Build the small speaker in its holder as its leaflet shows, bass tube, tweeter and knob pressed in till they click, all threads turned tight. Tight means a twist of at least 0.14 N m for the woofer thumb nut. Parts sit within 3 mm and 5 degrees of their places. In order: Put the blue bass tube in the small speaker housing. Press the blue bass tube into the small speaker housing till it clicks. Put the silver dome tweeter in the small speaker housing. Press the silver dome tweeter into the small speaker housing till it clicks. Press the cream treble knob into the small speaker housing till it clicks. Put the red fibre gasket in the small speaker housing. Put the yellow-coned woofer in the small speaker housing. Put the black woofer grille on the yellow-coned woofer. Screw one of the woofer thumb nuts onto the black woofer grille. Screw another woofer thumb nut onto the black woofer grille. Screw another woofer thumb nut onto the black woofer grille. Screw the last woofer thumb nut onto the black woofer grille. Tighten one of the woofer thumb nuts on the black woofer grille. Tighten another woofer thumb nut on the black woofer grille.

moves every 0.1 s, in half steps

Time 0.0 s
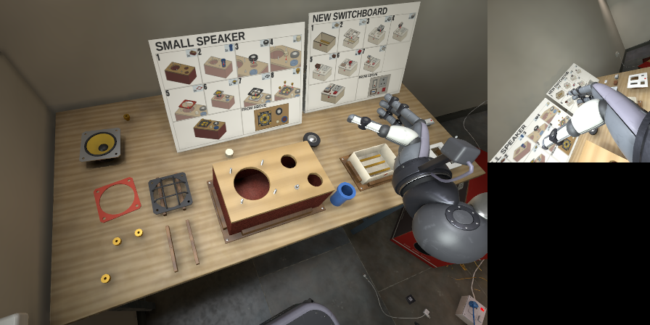C558 R558569321441511580580511558081t513490603i518589604m503590605r489590602e636549279

R499498498
R499494498
R499484498e500486500
R497470499e500470500
R497454499e500456500
R497440499e501448497
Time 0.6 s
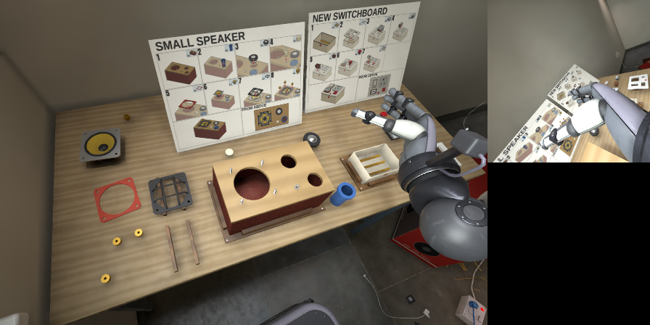C558 R558565321441511580580511558081t513490603i518589604m503590605r489590602e636546279

R499436498e501444497
R499436498e501442497
R499440498e500444500
R497444499e500444500
R497446499e500446500
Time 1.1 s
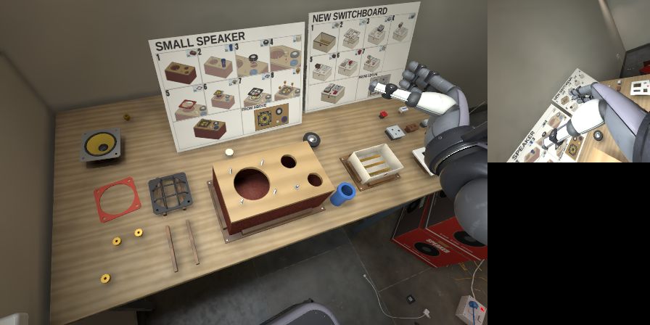C558 R559552321441511580580511558081t513490603i518589604m503590605r489590602e637534278

R497446499e500446500
R499446496e500446500
R499446496e500446500
R499446496e500446500
R497446499e500446500
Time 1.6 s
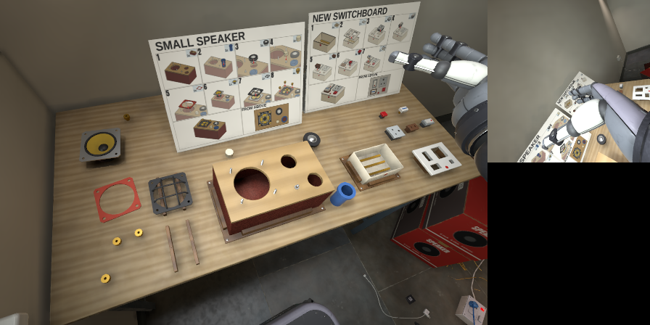C558 R559541321441511580580511558081t513490603i518589604m503590605r489590602e637523278

R497450499e499448503
R497460499e498452505
R499476498e498468505
Re499482503
hold
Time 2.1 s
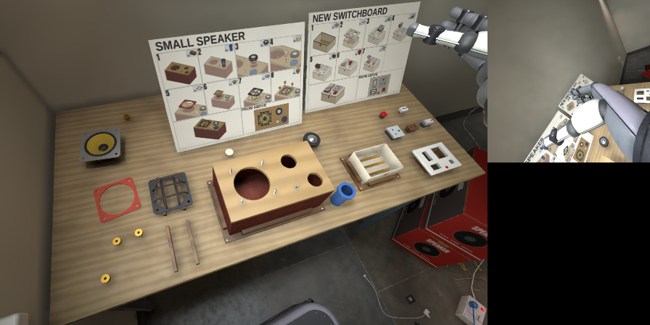C558 R558534321441511580580511558081t513490603i518589604m503590605r489590602e636515279

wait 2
R497498499
R494506500497496499500
R487522505490492495500
R477546508480482492500e505510507
R468570512471474489500e508514510
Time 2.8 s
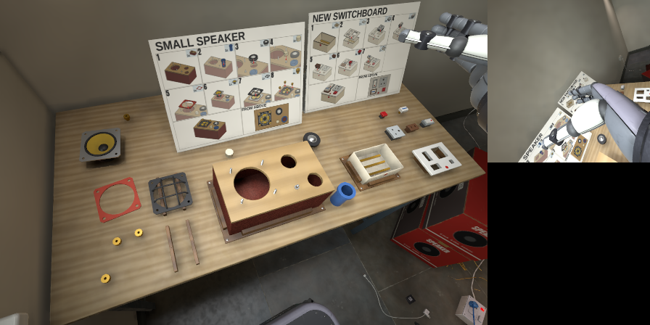C558 R557537321438516577578512561081t513490603i518589604m503590605r489590602e637515280

R461594510462464488500e513518512
R456612508455456487500e517524517
R459626504451448488500e527530520
R473634508453442487500e540538522
R503636520460438485500e563550520
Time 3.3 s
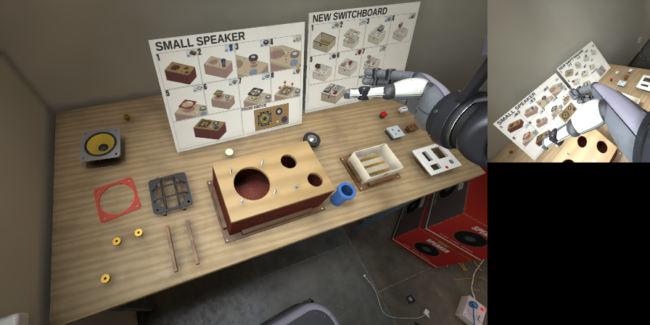C558 R548561323421541546558527577081t513490603i518589604m503590605r489590602e640520283

R550638543479434478500e593564511
R599640560500434470500e616578498
R633644556517436464500
R645650534526438461500
R636652504529440462500
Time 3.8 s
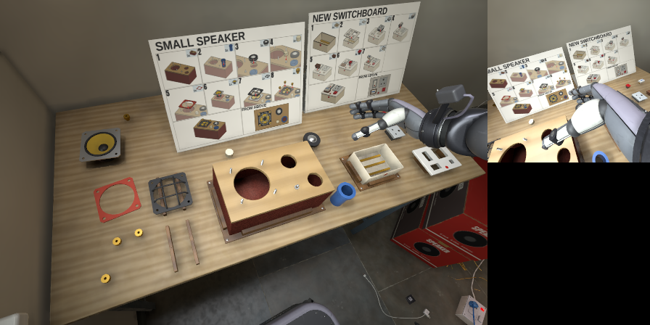C558 R567591332420560509525519595081t513490603i518589604m503590605r489590602e662536283

R614648473526442465500
R589636452522446473500
R566618442518450479500e564578460
R545596443513458484500
R528568454509470490500
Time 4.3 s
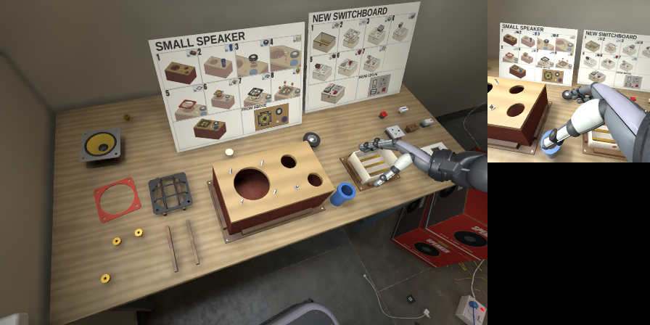C558 R586618324433574492490502599081t513490603i518589604m503590605r489590602e678553275

R514540469505482496500
R505518483
hold
hold
hold
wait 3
